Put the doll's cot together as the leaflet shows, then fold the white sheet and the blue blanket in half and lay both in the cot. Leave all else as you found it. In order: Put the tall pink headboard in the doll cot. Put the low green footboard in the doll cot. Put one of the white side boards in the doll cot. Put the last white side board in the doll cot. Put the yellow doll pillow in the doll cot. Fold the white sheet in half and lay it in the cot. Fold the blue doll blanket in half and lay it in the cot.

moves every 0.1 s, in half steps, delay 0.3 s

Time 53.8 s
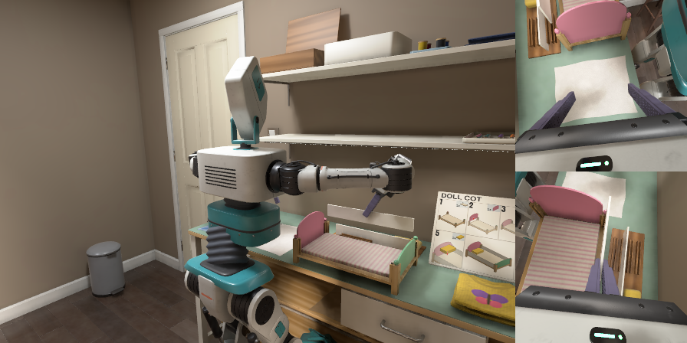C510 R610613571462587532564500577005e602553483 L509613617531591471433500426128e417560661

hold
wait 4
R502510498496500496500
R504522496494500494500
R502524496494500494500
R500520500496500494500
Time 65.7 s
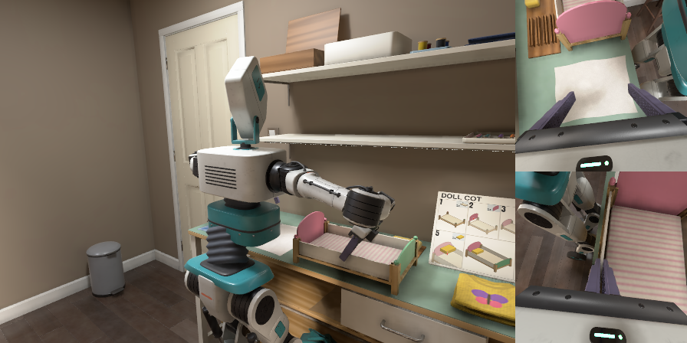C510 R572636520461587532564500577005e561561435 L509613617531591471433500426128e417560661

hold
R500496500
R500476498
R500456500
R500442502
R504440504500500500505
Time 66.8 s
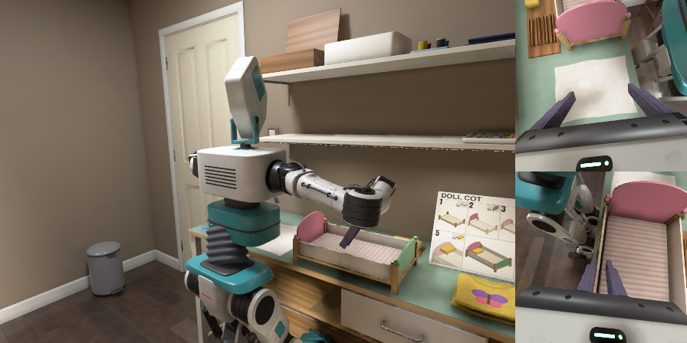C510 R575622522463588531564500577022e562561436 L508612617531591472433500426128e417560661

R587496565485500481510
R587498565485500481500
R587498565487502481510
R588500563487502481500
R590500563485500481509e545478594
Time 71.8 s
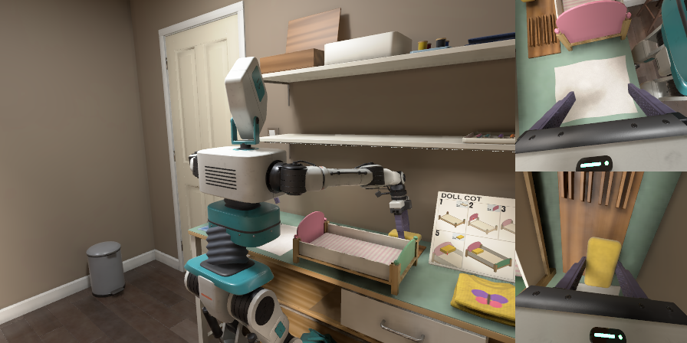C510 R656641579513598489565500576069e601560529 L509613617531591471433500426128e417560661

R421464484500532502500e505476460
R423482482500536502500
R425494480500536504500
R427500482500536502500
R427500482500536502500
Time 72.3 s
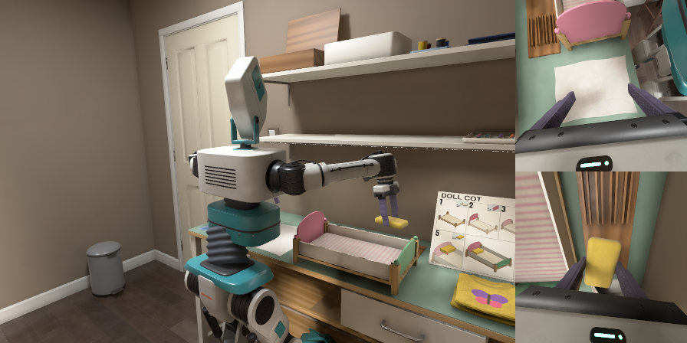C510 R636623576511598486582499557069e604548514 L509613617531591471433500426128e417560661

R427500482500536502500
R429500483500536502500
R431500485500536502500
R433502487500536502500
R433502489500536502500
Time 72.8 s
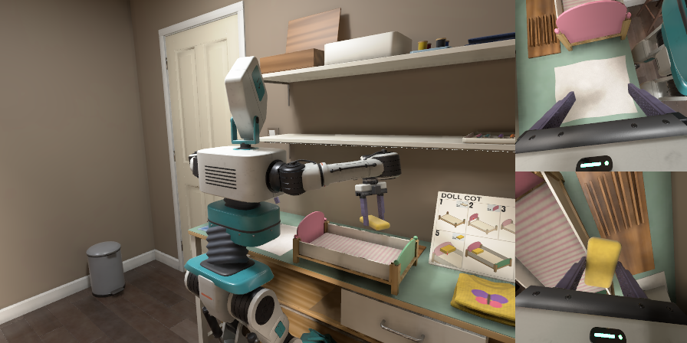C510 R616623570505599484597499526069e605548507 L509613617531591471433500426128e417560661

R434504491498536502500e500496498
R436506493498536502500e500496500
R438506495500536500500e500500498
R438506495500536500500e500502496
R438506495500536502500
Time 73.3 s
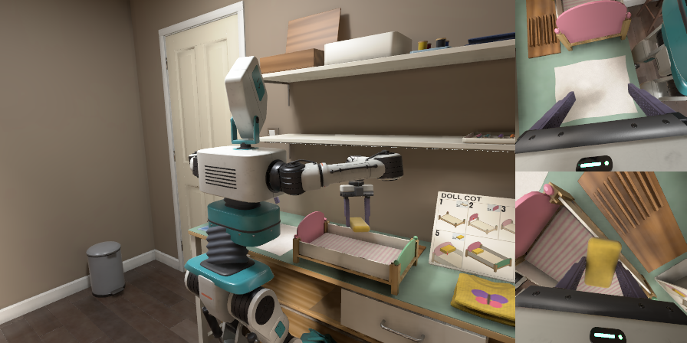C510 R597624567499598483600500492069e605547505 L509612617531591471433500426128e417560661

R438506497500536502500
R438506495500536500500
R438508495500536500500
R440514497500534502500
R452532498500526502500
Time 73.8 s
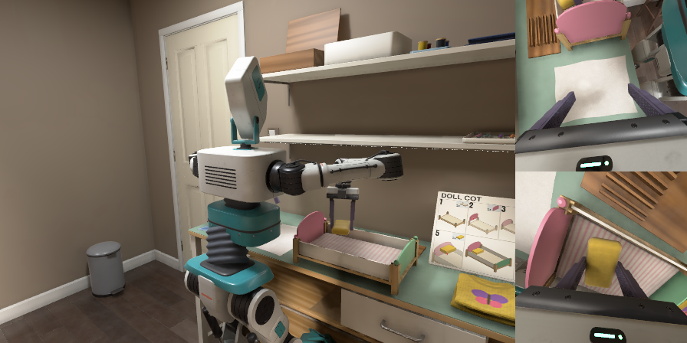C510 R580625566493598484591500458069e605548505 L509613617531591471433500426128e417560661

R464550501500518500500
R478552502500510500500e501518516
R490544503e501510510
R498524502502502500500
R500506500502500500510
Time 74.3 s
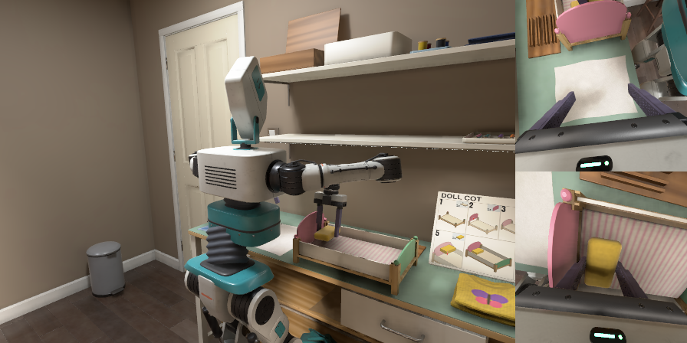C510 R567634565489598486578500437069e605552509 L509613617531591472433500426128e417560661

R502500500500500500508
hold
hold
R500496500
R500472500
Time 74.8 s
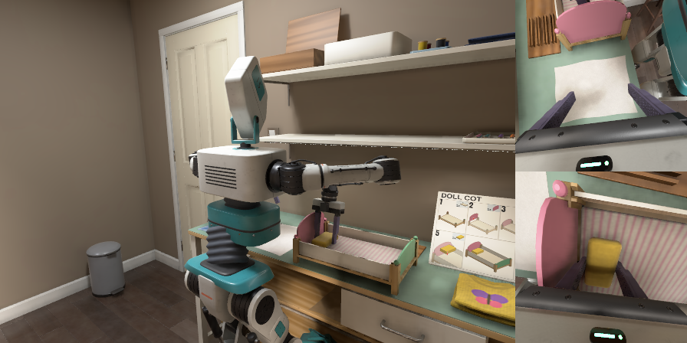C510 R566638566489598486577500436072e605553509 L509613617531591471433500426128e417560661

R500448500500498500496
R499448492500492500500
R497458482500486500496
R496460474500480500500
R496458470500478500500
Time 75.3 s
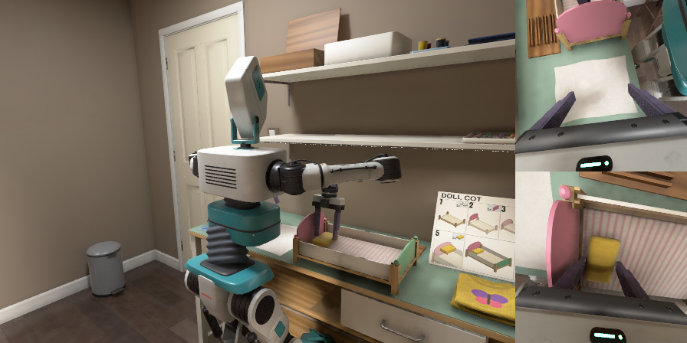C510 R566631566489598487578500437073e605549507 L509613617531591471433500426128e417560661

R498464476500482500500
R497474484498486500500
R499488492
R500496498500498500497
hold
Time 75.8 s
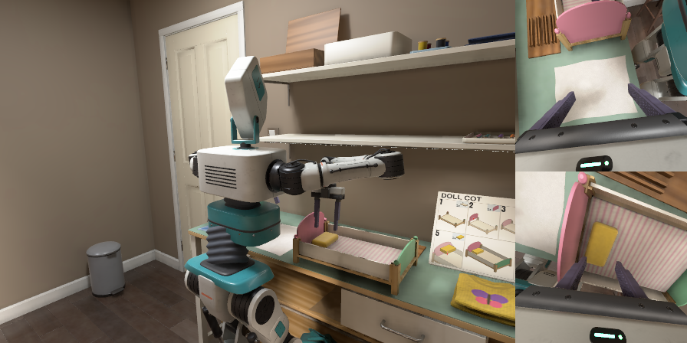C510 R565621559492599486587500451069e604546502 L509613617531591471433500426128e417560661

hold
hold
hold
hold
B495500500
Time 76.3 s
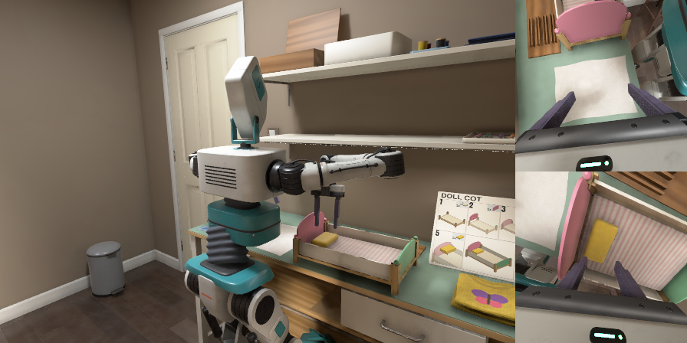C510 R565619558492599485589500454066e604545502 L509613617531591471433500426128e417560661

B483500502
B468500504
R496498496500500500500 B459500504
B460500504
B471500503
B488500501
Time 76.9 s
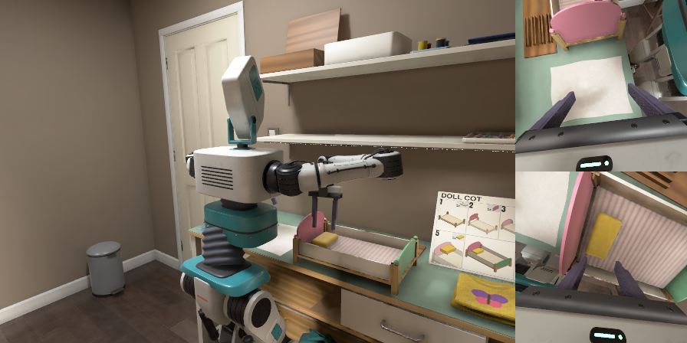C510 R560619554492598485589500454066e600546497 L504613612531591471433500426128e411560655

hold
hold
hold
hold
hold
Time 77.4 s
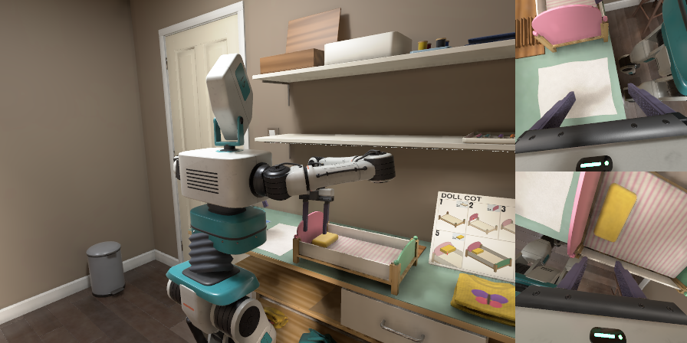C510 R552619545492599485589500455066e592546489 L494613603532591472434500425128e402560645

hold
R490494499502490500497 L503508508500500500494
R478488498504480500491 L505516516500500500489
R470484500506474500500 L505520518
R466482499506468502485 L506520521500500500480
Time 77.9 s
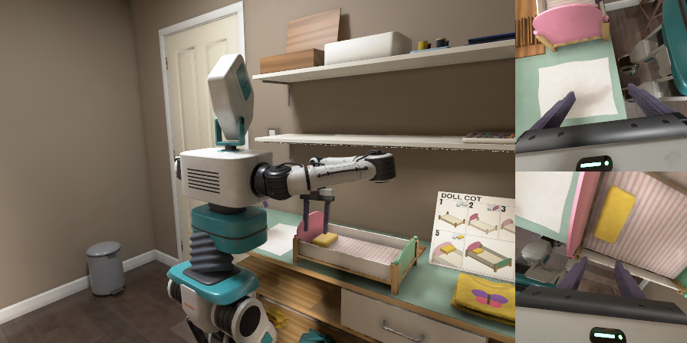C510 R551619545492599485590500456066e592545489 L495613603532591472434500425128e402560646

R462480499506466502500 L508524525
R460480499508466503495 L510528527500500500491
R460482503508464503500 L512530529
R459484509508464503500 L512530531502500500491
R452490524508466503500 L510530533
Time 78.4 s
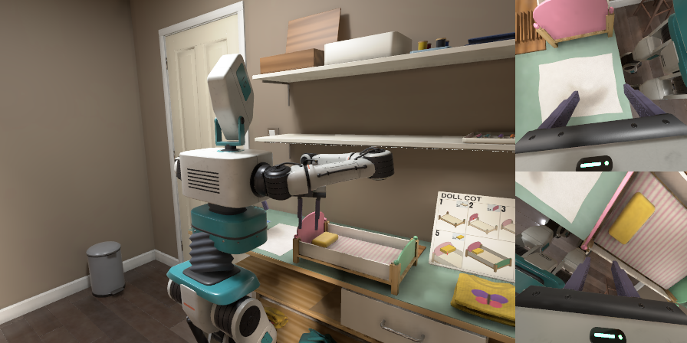C510 R543615545495599488598503480051e591543492 L496618608532591472434500425108e402562645

R447496540506466502500e489484571 L510530533500498500491
R442502554506466500500 L512532531
R441508566508466503497 L512532531500500500490
R448518572508464503500 L512532531
R464526578508466503500 L512530531502500498491
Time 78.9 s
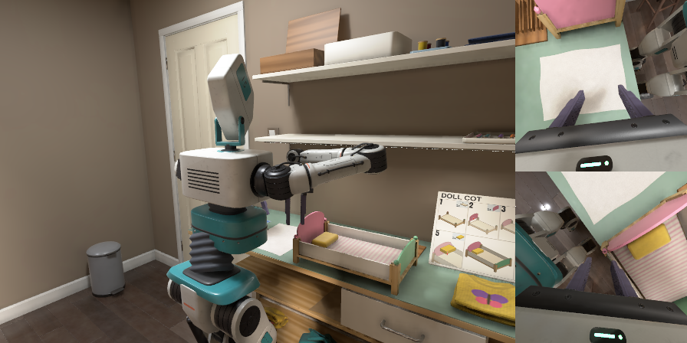C510 R529611551497600494598504517046e588539510 L499627618531591472434499425081e404566645

R492538580508470503500 L510530533
R518550580508472503500 L510532531500498500492
R534558577508476503500 L512532529
R542560575506478500500e495534516 L510530527500500500495
R544560576506478500500e495530514 L508530523
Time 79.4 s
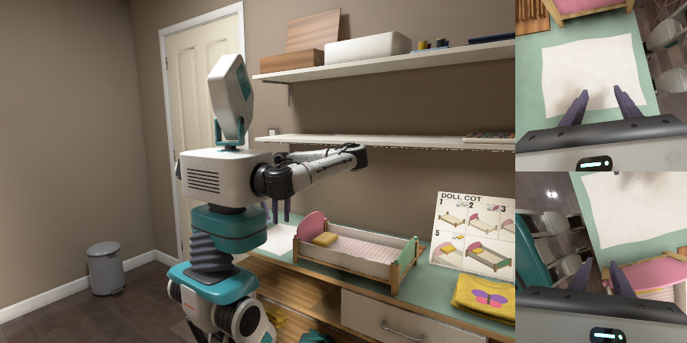C510 R520617570496600499589504546043e583544526 L502635626532591472434500425062e406569645

R544560576506480500500 L507532519502500500496
R545560574506480500500 L505532516
R543560571508480501500 L505528514
R538562559506482500500 L503526508
R531564546504486498500 L502522504
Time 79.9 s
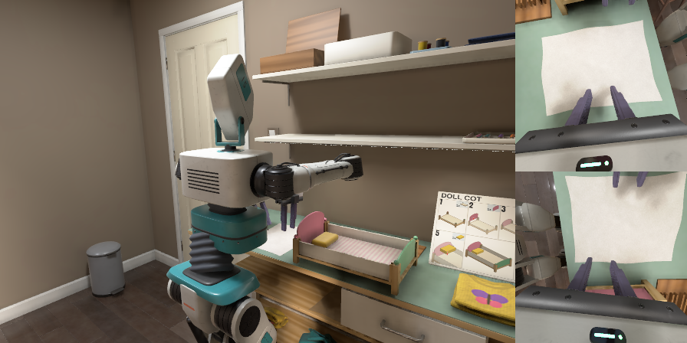C510 R530634591494600502576503564043e581554532 L505644632531591472434500425045e409572646

R520558528504492498500 L500520502
R509546511 L500518502e502500500
R506526502 L500510502
R502508500
L500500500500500500497
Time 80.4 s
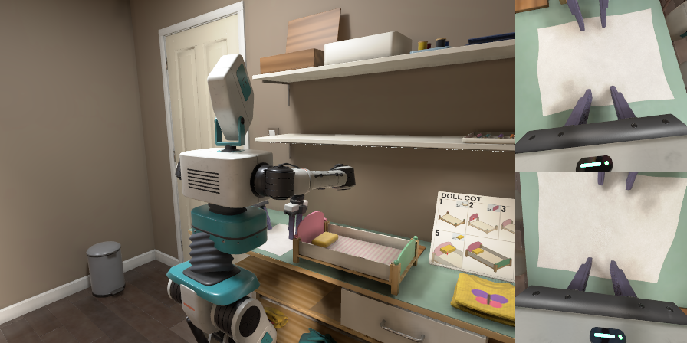C510 R538652606493600505566501575043e576565538 L505652635531591472434500425045e411575645

hold
hold
L500500500500498500509
hold
hold
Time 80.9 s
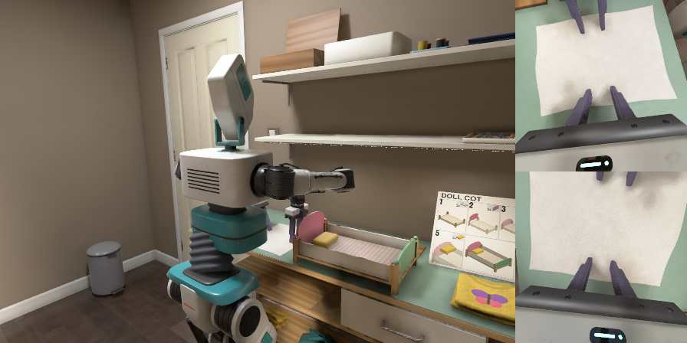C510 R538654606494600506566500575043e576566538 L506653635531591472434500425045e411575645

hold
R500502500 L500502498
R500504500 L500504498
R500506500 L502506498
R500508500500500500490 L500506498498502500490
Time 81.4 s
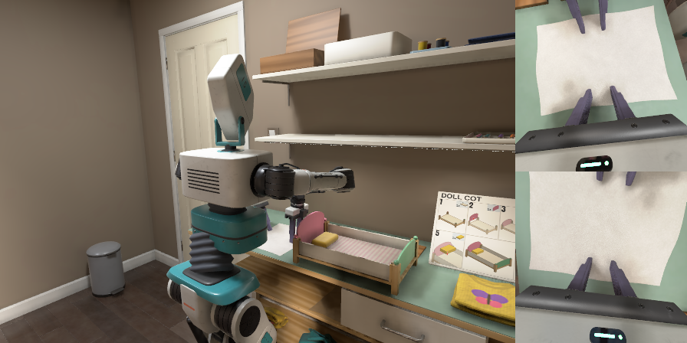C510 R538654606494600506566500575043e576566538 L506653635532591473435500424044e411575645

R500506500
R500506498500500500490 L500506500500500500490
R500506500
L500504498
R502506500500500500490 L500504500500500500490
R502504500500500500490 L500506500500500500490
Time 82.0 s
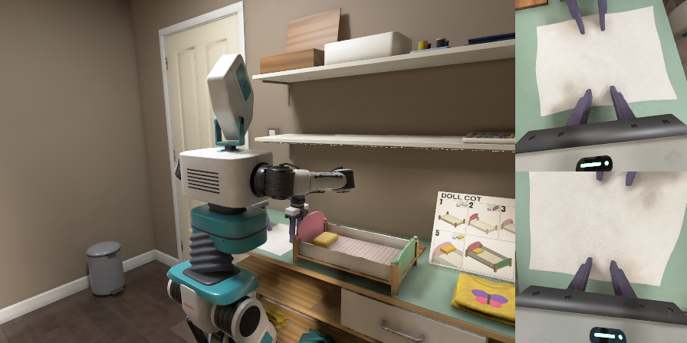C510 R538654606494600506566500575043e576566538 L506653635532591472434500425044e411575645

R502506500500500500490 L500506500500500500490
R500506500
R500506500500500500490 L500504500500500502490
R500506500500500500490 L500504500500500502490
R500506498500500500493 L500506500500500500490
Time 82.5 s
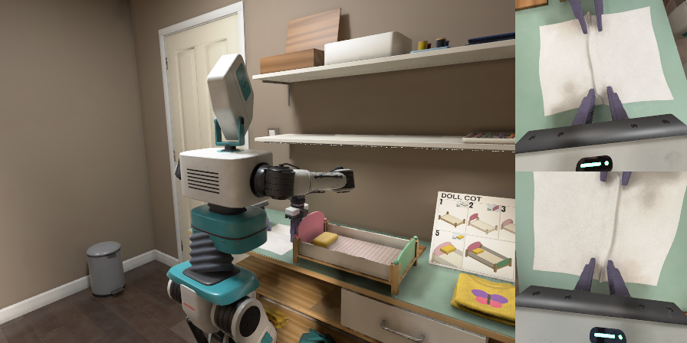C510 R539654606493600506566500575024e576566538 L506653635532591472434500425025e411575645

R500506498500500500493 L500506500500500500493
R500506498498500500493 L500506500500500500493
L498506500500500502495
L498506500
R500506498500500500495
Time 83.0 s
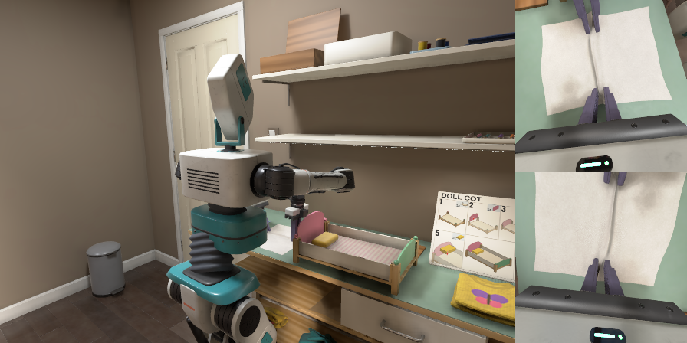C510 R538654606494600506566500575015e576566538 L506653635532591472434500425010e412575645

hold
hold
hold
hold
hold
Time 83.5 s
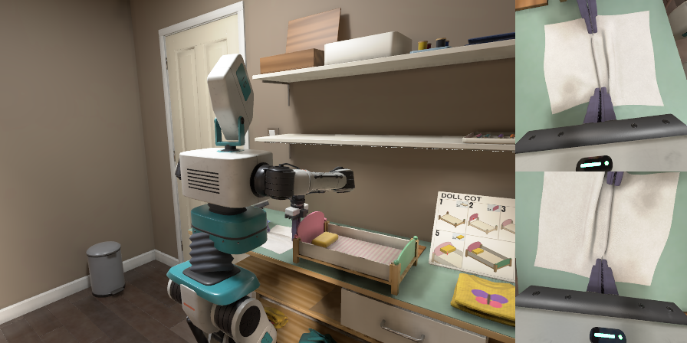C510 R538654606493600506566500575002e576566538 L506653635532591472434500425003e412575645

hold
R497478492 L492478495
R493448485 L486450493
R493422487498498500500 L487422491500498500500
R491410487 L489408489
R489404483498500500500 L489406487
R490406479 L488406479
R488410471500500500500 L486408469500500500500
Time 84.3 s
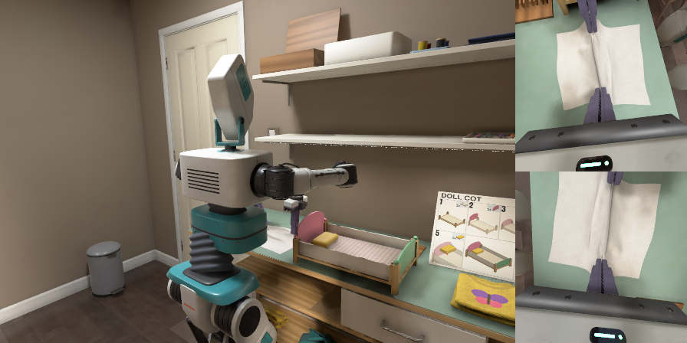C510 R537641604493600506565500576002e578561536 L504640632532591472435500424002e408571646

R485414461502500502500 L485412461500500498500
R484418451504498502500 L484418451e484468499
R482422444504498502500 L482422442500500498500e484468499
R482426441504498502500 L481426438500500496500e488472497
R482428441504498502500 L481428436498500496500e488474499
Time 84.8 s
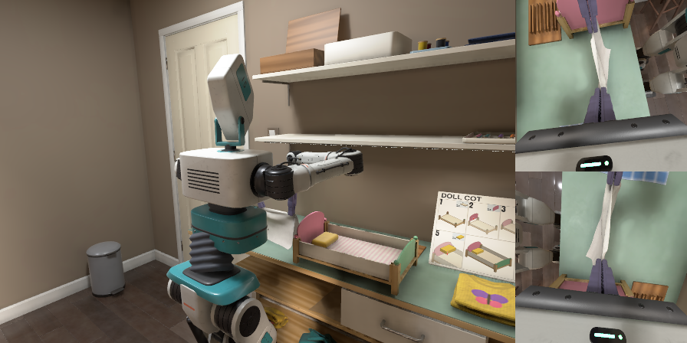C510 R533616596492599508566499576002e581548531 L500615624533590473435501424002e404563646

R482428441504498502500 L483428437498498496500
R483428439504498504500 L483428437
R487428437504500504500e508464444 L487428433498500496500
R495434433504498502500 L495434429
R511440429506498502500 L512442427500500496500
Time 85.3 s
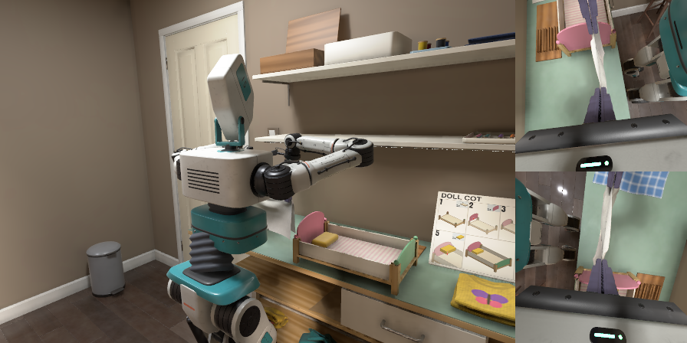C510 R528595579490599513564496577002e586538518 L495594607537589474436504423002e400554645

R530450426506498504500 L530450424500500496500
R546466425504498504500 L548464423
R559480430504500504500 L560478428498500498500e600458502
R569490435 L569490433498500496500e599464493
R573496437502500502500 L573498435498502496500e599470485
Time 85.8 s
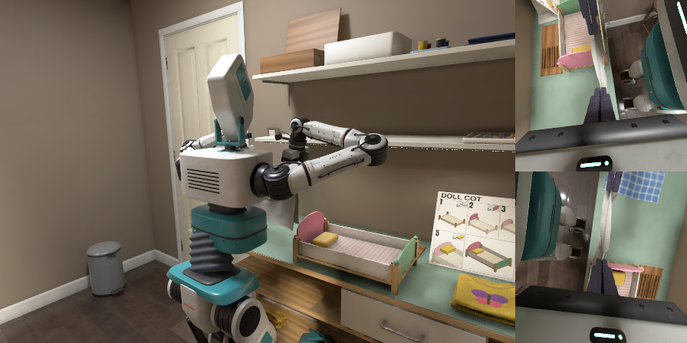C510 R531578560487597519563493577002e589533497 L498578587541588475437507423002e412545647

R575500439504498502500 L575500437498502496500
R577500438504500502500 L577498440498500496500
R577500438504500502500 L577498440
R575500439 L575500439500500496500
R575500439502500500500 L577500440500500494500
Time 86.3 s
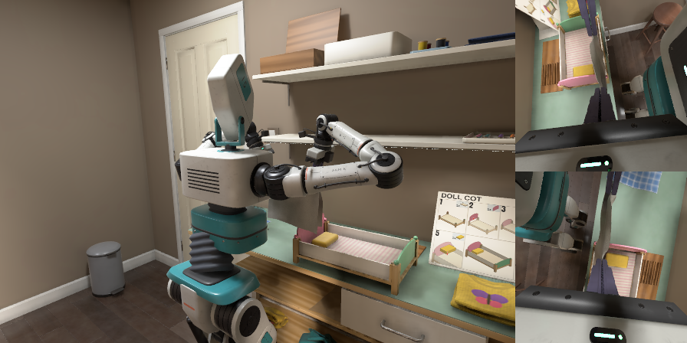C510 R551576542484596523563492577002e587543466 L518576568542587473436507423002e441535644

R575500439504500500500 L577500440
R575500437504500502500 L577500440498500496500
R575504439504500502500 L577506442498500494500
R574518443 L576518446
R572534447502500500500 L572532449
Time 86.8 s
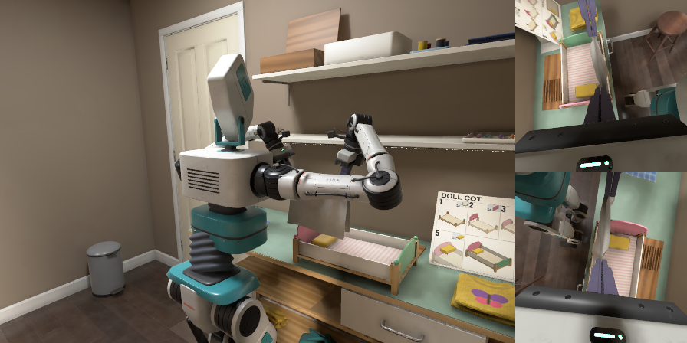C510 R572576524481594527563491577002e577552445 L539576551544586474437509423002e465530632

R566552455e476514476 L567552457e530510474
R559566466 L561566466e541530463
R554572480 L558570482500500498500e538546471
R551574492 L554574496
R549566512502500496500 L549570518502500496500
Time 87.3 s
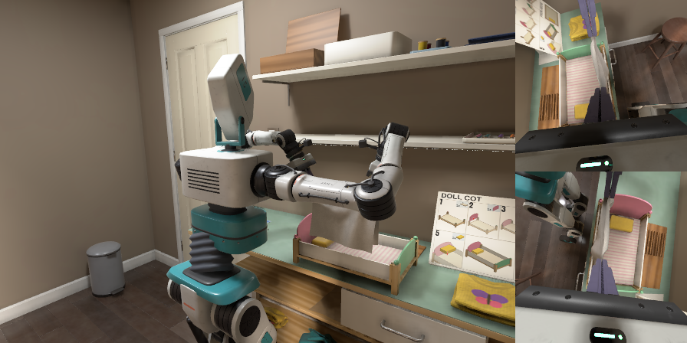C510 R593587509479593529563490577002e567556434 L559587536546585473437510423002e485533615

R546560532507500492500 L546562534506500494500
R541554541507500492500 L543556543507500492500
R539552545507500492500 L539554547507500492500
R539550547506500494500 L538552549506500494500
R539550547506502494500 L538550549506500494500
